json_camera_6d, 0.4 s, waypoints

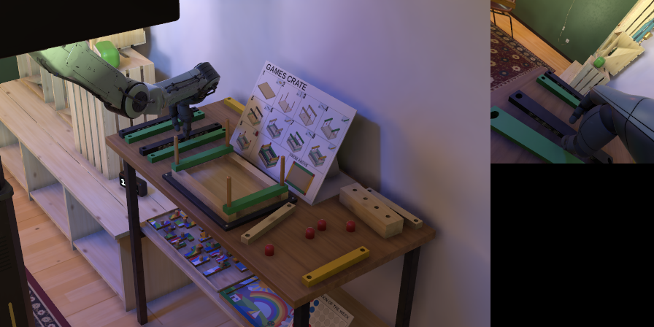R -206 -110 2565, 0 85 52, -58 -43 70, 15, tips 19 32 149, 20 80 150, 8 53 90, -13 48 80. Base. Camera 1289, 0 -85 -52
{"arm": {"position": [-0.206, -0.110, 2.565], "rotation": [-0.816, 0.302, -0.492, -0.577, -0.426, 0.696], "gripper": 0.015, "thumb": [0.019, 0.032, 0.149], "index": [0.020, 0.080, 0.150], "middle": [0.008, 0.053, 0.090], "ring": [-0.013, 0.048, 0.080]}, "base": [0.000, 0.000, 0.000]}

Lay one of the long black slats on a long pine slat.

{"arm": {"position": [-0.210, -0.091, 2.583], "rotation": [-0.813, 0.299, -0.500, -0.582, -0.428, 0.691], "gripper": 0.016, "thumb": [0.019, 0.032, 0.149], "index": [0.020, 0.080, 0.150], "middle": [0.008, 0.053, 0.090], "ring": [-0.013, 0.048, 0.080]}, "base": [0.000, 0.000, 0.000]}
